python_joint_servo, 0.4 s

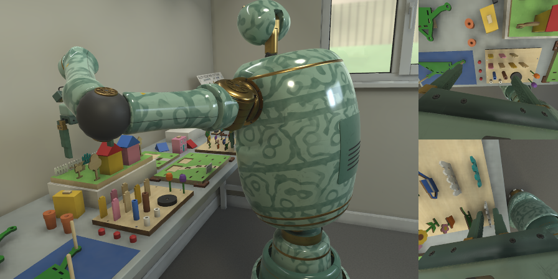R joints 105 64 -109 118 109 -89 -24, 442 -301 21, 1 0 -100, -97 -26 0, 22. L joints 131 84 -100 113 149 -134 79, 404 439 207, 0 0 -100, 0 -100 0, 110. Torso joints 244. Base. Camera -338 862 420, 61 -75 -25, -79 -62 -5
right.servo_j([1.835, 1.117, -1.903, 2.058, 1.910, -1.557, -0.421])
right.gripper.move(0.022)
left.servo_j([2.281, 1.474, -1.747, 1.967, 2.609, -2.340, 1.380])
left.gripper.move(0.110)
torso.move(0.244)
base.move(0.000, 0.000, 0.000)

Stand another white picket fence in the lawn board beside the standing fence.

right.servo_j([1.833, 1.116, -1.903, 2.056, 1.910, -1.556, -0.422])
right.gripper.move(0.000)
